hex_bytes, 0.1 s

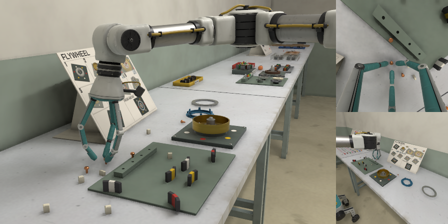R -167 337 819, -11 99 -12, -22 -14 -97, 25, tips 0 -19 200, 17 9 200, -17 9 200. Base. Camera 356, 0 26 96, 100 0 0

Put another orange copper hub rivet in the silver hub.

80380180F800800800DAC800800800800800800800800800800800800
